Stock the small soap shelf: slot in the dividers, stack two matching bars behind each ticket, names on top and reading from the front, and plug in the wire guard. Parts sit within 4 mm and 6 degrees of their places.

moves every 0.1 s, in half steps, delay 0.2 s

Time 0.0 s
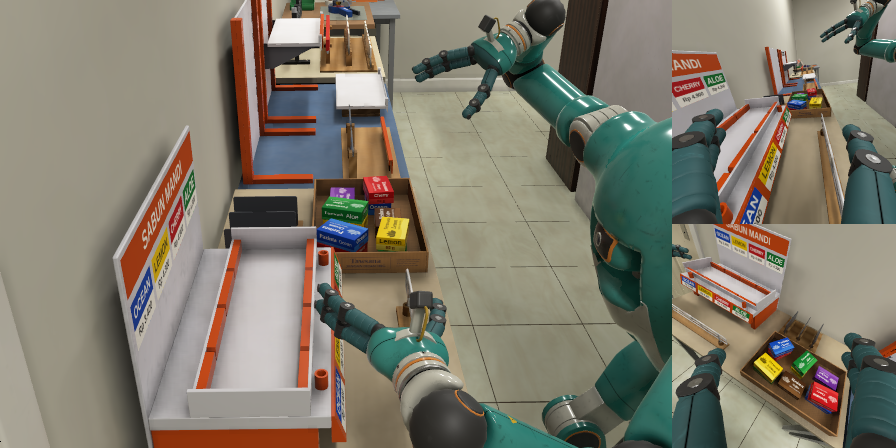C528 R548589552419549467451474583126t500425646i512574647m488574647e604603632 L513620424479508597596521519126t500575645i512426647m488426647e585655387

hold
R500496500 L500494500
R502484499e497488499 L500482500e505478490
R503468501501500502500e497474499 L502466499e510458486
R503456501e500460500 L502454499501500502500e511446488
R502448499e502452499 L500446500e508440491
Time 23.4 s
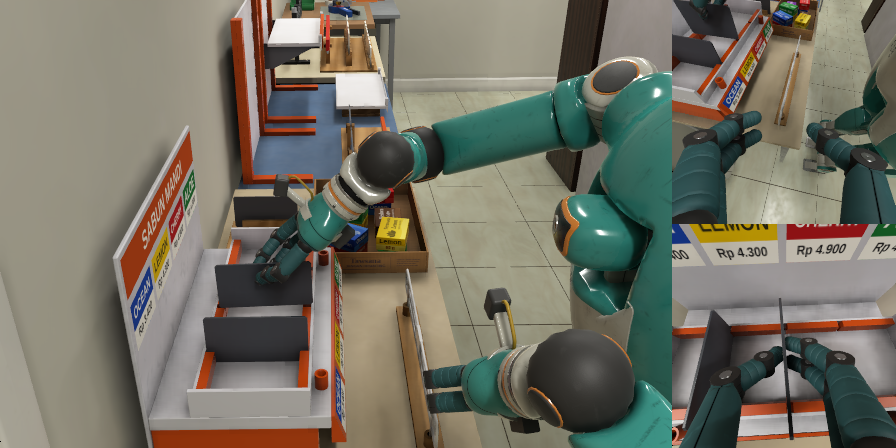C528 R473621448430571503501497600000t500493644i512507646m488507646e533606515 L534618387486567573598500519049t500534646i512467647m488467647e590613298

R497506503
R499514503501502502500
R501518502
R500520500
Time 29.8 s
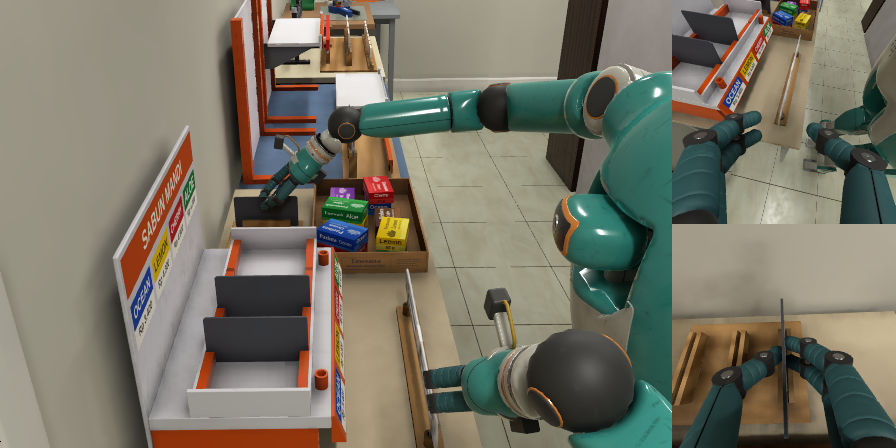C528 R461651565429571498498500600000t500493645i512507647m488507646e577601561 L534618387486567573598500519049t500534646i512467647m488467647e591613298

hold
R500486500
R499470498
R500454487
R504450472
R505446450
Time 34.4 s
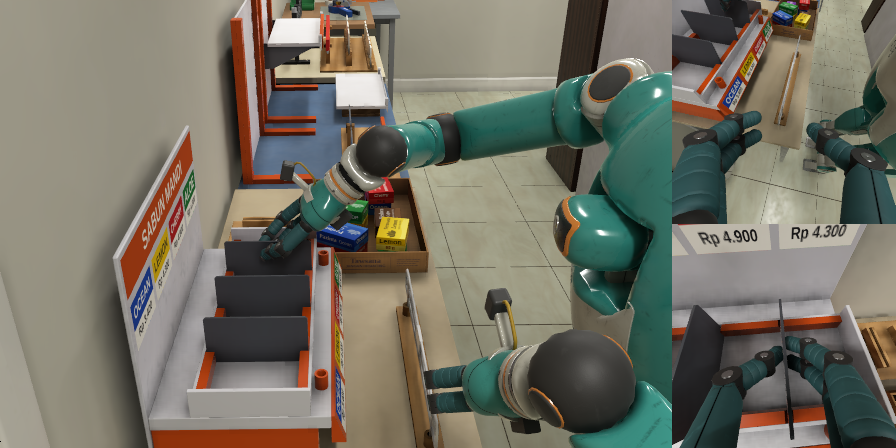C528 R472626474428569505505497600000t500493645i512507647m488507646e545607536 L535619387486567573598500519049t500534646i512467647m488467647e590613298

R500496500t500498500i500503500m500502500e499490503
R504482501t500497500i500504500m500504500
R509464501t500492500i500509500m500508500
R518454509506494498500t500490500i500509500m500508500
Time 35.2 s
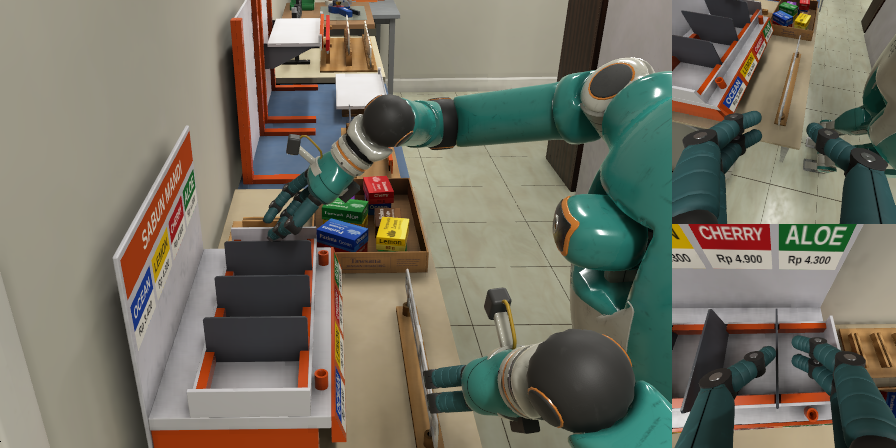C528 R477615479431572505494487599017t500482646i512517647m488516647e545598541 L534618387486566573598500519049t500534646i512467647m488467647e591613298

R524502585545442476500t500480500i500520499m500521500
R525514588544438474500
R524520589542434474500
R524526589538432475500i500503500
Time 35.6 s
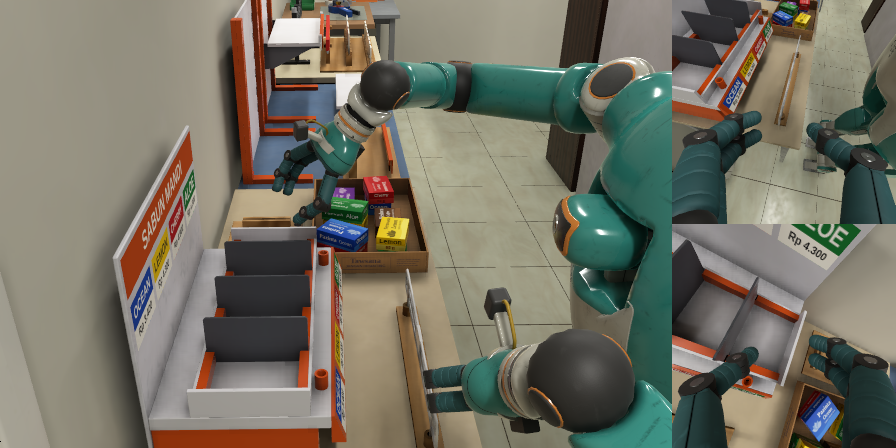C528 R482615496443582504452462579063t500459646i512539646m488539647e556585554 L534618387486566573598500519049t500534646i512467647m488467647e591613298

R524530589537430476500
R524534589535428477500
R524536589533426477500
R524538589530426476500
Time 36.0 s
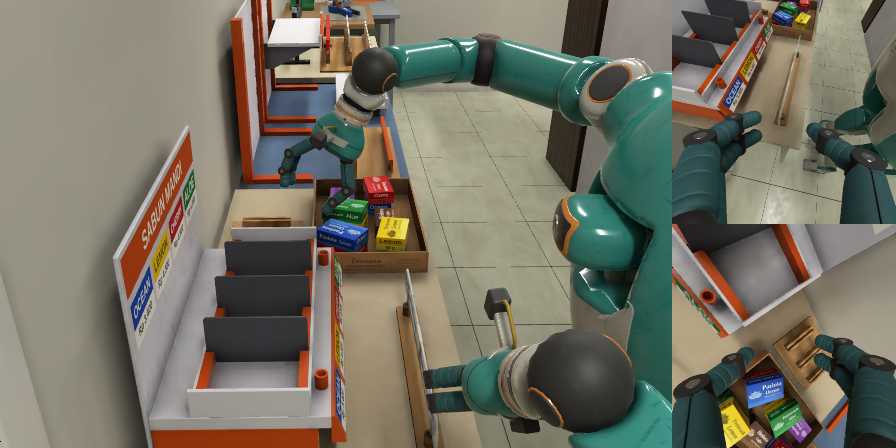C528 R487622515457590502415458532067t500457646i512542646m488542647e569576562 L534618387486566573598500519049t500534646i512467647m488467647e591613298

R524538589526426477500
R524538589523424478500
R524538589520422477500
R523538587518420478500
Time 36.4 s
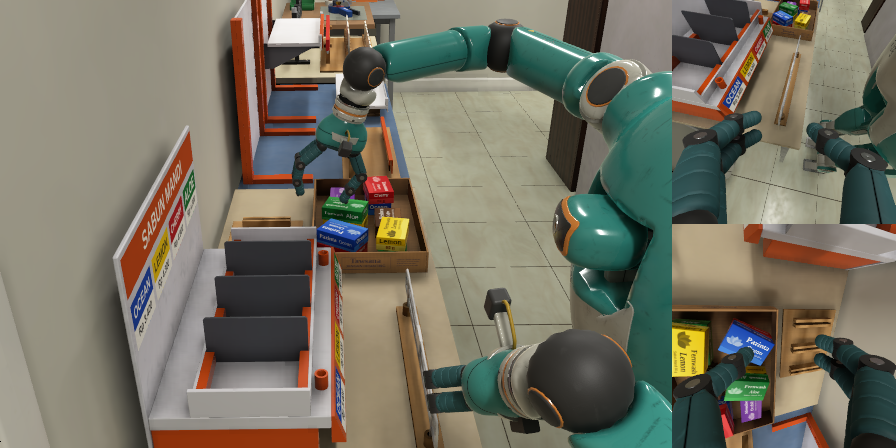C528 R493630535472596501407473474067t500457646i512542646m488542647e577572565 L534618387486566573598500519049t500534646i512467647m488467647e591613298

R523538587514420479500
R525536587510422478500
R522534579509428481500
R519530567505438484500
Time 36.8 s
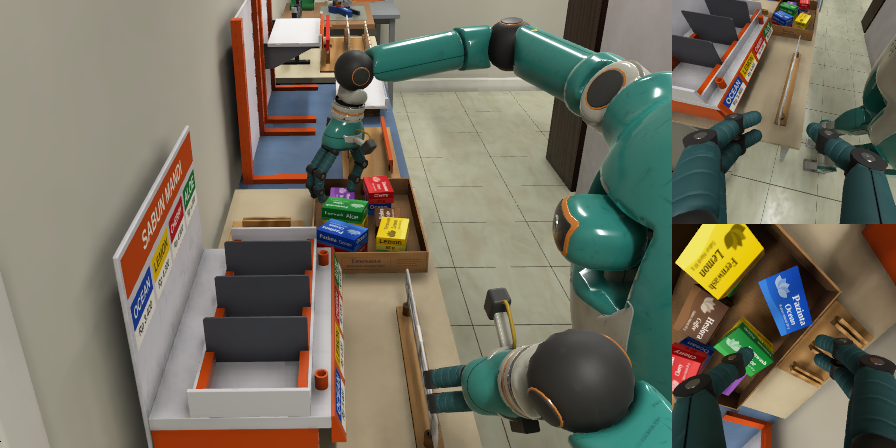C528 R498638553488599500435492425067t500457646i512542646m488542647e579573566 L534618387486566573598500519049t500534646i512467647m488467647e591613298

R515526554502450487500
R509516535501466491500
R505508522503480495500
R500504508501490497500
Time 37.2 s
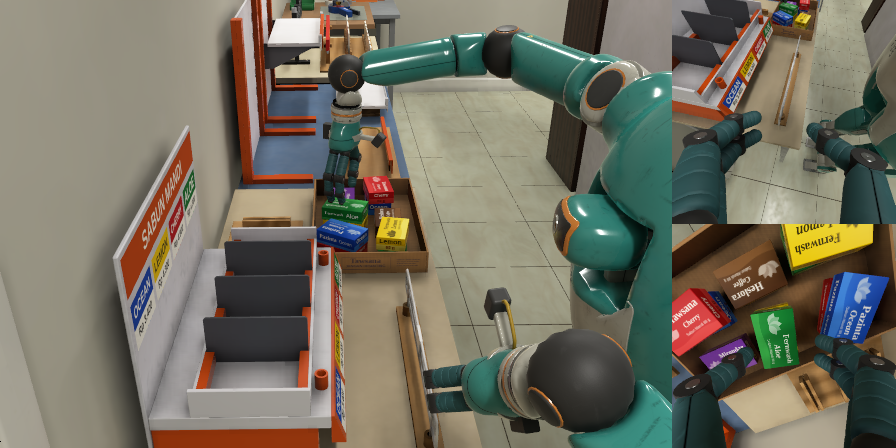C528 R502643565499600499466499406067t500457646i512542646m488542647e577576565 L534618387486567573598500519049t500534646i512467647m488467647e591613298

R501502502
hold
hold
hold
hold
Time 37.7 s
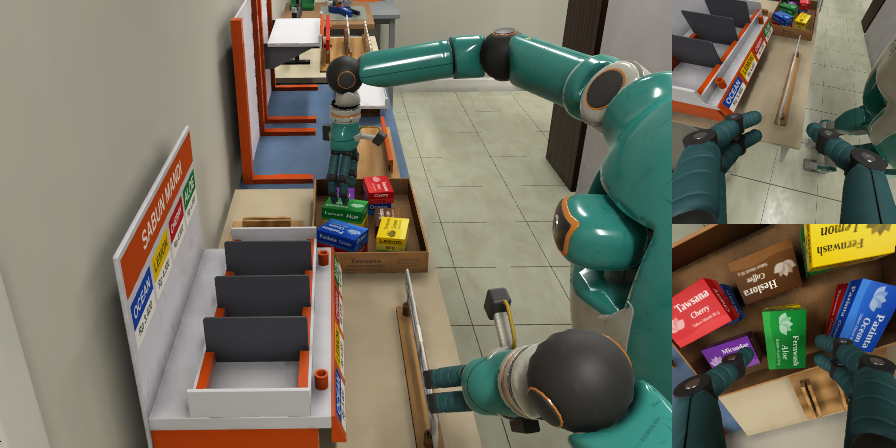C528 R502644567500600500470500404067t500457646i512542646m488542647e576577565 L534618387486567573598500519049t500534646i512467647m488467647e591613298

hold
R499508498
R499516498
R501522497e496502499
R501524497
R500524500
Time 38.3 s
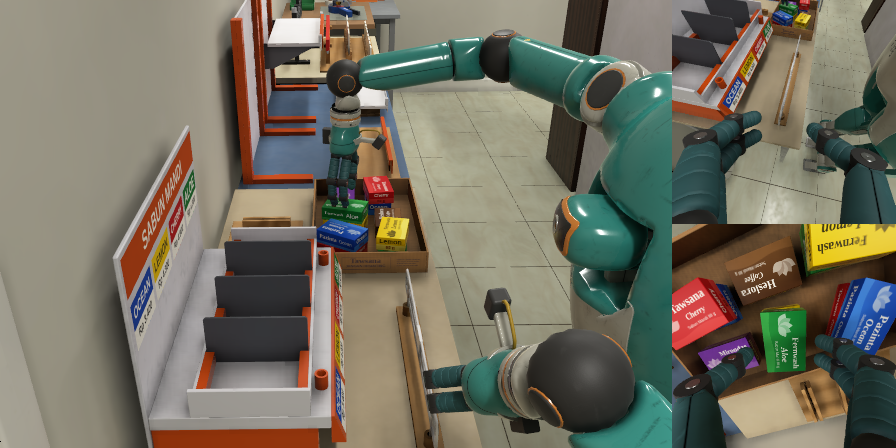C528 R502647566500600500470500405067t500457646i512542646m488542647e576578565 L534618387486567573598500519049t500534646i512467647m488467647e591613298

R500526500t500504500i500496500m500496500
R500522500t500512500i500488500m500488500
R500518500t500512500i500488500m500488500
R500510500t500502500i500498500m500498500
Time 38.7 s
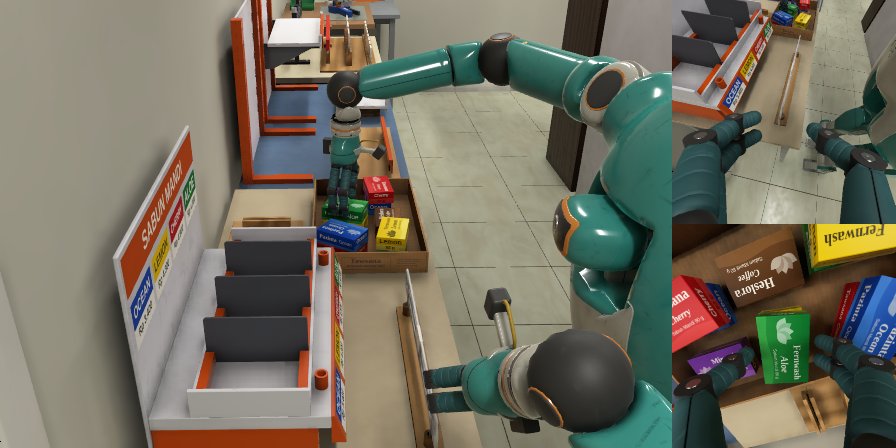C528 R502652566500600500470500404059t500461646i512538647m488538647e576580565 L534618387486567573598500519049t500534646i512467647m488467647e590613298

Rt500504498i500497499m500497499
R500504500t500508498i500495499m500495499
Ri500494499m500494499
Rt500509499i500493499m500493499
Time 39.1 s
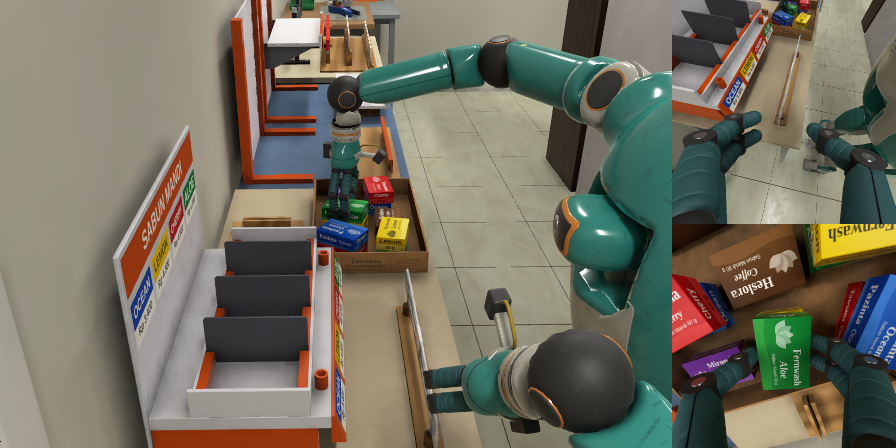C528 R502653566500600500470500404051t500466645i512534646m488534646e576580565 L534618387486567573598500519049t500534646i512467647m488467647e590613298

hold
R500498500
R500486500i500493499
R497472497500502500500
R492456481500514500500
R486448462500526500500 L500500500
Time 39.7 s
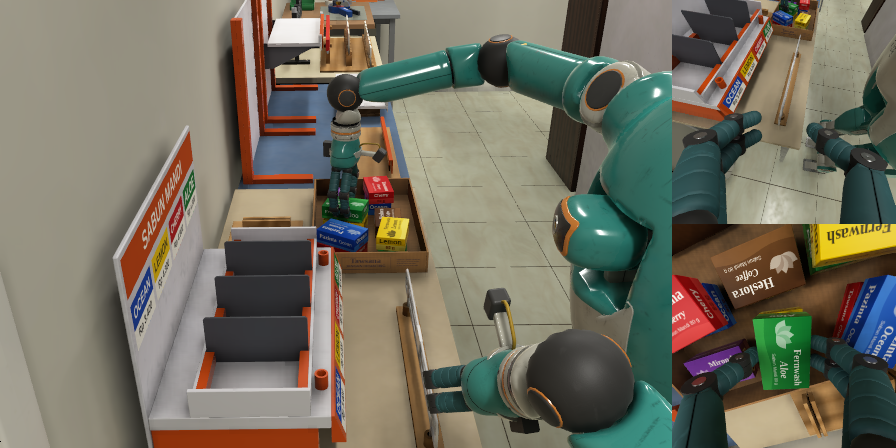C528 R502650566500600500470500405050t500466645i512534646m488534646e576579565 L534618387486567573598500519049t500534646i512467647m488467647e590613298

R477444440502542499500
R469444422500558500500
R465448406499570498500
R462450399499576498500
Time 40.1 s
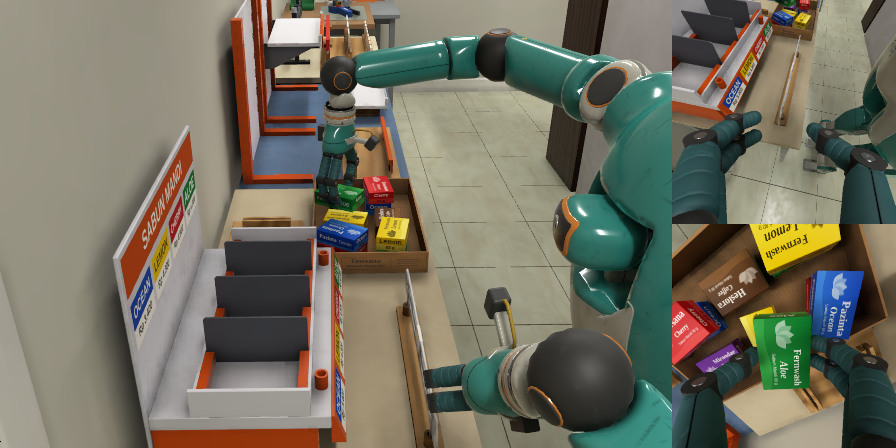C528 R497639554499600500443500418050t500466645i512534646m488534646e572577563 L534618387486567573598500519049t500534646i512467647m488467647e590613298

R459452395500578500500
R461450395500576500500
R460452393500570500500e432500456
R460456393500560500500e430496449
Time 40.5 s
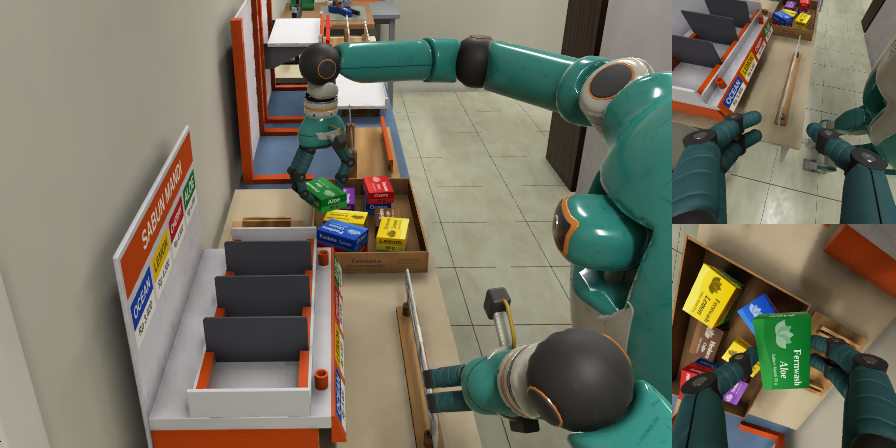C528 R489628532500600500408500461050t500466645i512534646m488534646e559579557 L534618387486567573598500519049t500534646i512467647m488467647e590613298

R460462393500544500500
R458466392498530501500
R460476393
R462480399500504500500e441480432
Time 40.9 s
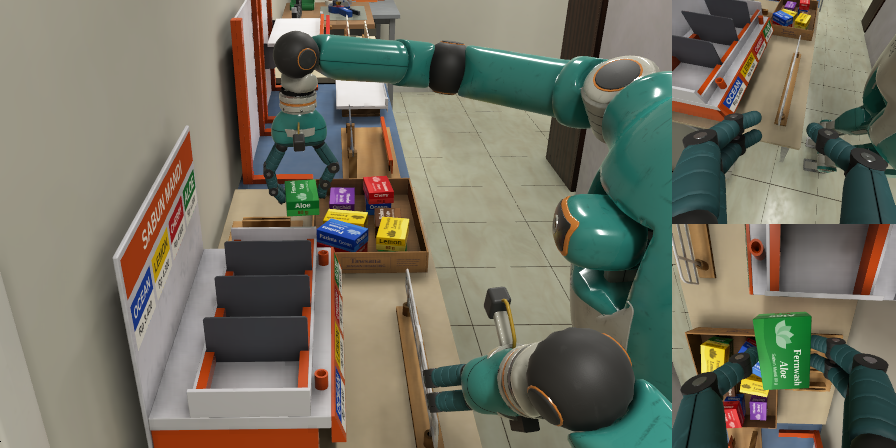C528 R481619508500600500400500495050t500466645i512534646m488534646e544579544 L534618387486567573598500519049t500534646i512467647m488467647e590613298

R469484413e454474439
R475486432e465484448
R482492455
R490498474
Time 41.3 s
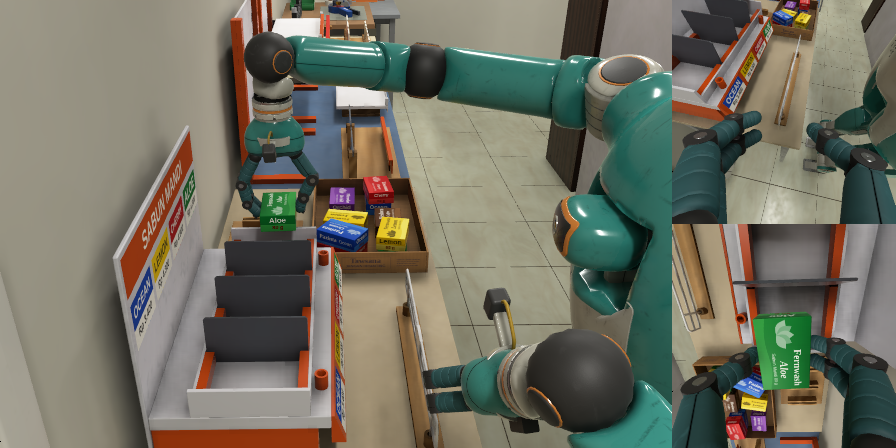C528 R474615489500600500400500497050t500466645i512534646m488534646e534575531 L534618387486567573598500519049t500534646i512467647m488467647e590613298

R496498489
hold
hold
hold
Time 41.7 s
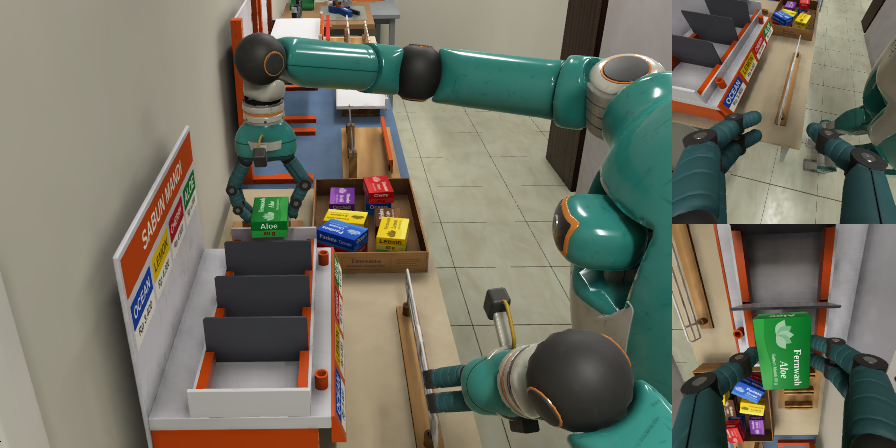C528 R472615486500600500400500497050t500466645i512534646m488534646e532575528 L534618387486567573598500519049t500534646i512467647m488467647e590613298

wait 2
R498502501500502500500
R498510501503504501500
R500524500503504501500
R500538500
R501550502500502500500
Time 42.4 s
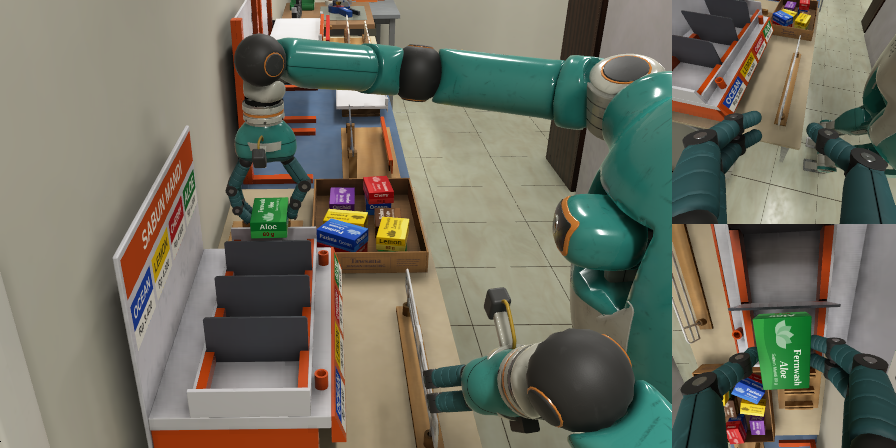C528 R472617486499600501400499499050t500466645i512534646m488534646e532576528 L534618387486567573598500519049t500534646i512467647m488467647e590613298

R501556502
R500554500
R500544500
R500532500
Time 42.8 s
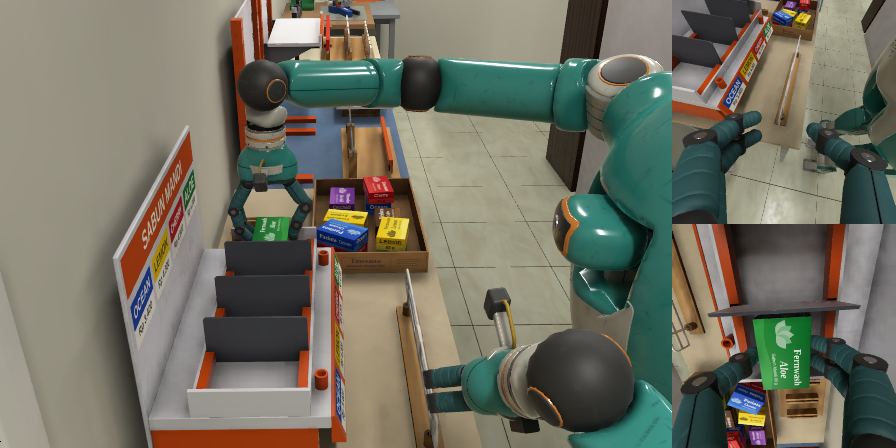C528 R472628486499600501400499500050t500466645i512534646m488534646e533582528 L534618387486567573598500519049t500534646i512467647m488467647e590613298

R502520499t500506499i500495500m500494500
R500506500t500502500i500498500m500498500
R500498500t500499500i500501500m500501500
R500498500t500498500i500502500m500502500
